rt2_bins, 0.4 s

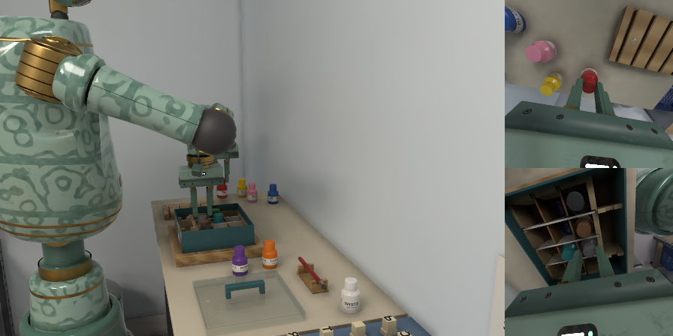R 349 -3 890, 0 0 -100, -100 0 0, 27. L 466 334 879, 0 0 -100, -100 0 0, 23. Base. Camera 181 -1192 1299, 24 94 -24, 97 -25 -2

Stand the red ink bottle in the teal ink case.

0 149 87 171 127 129 128 156 124 90 190 128 128 128 214 128 128 128
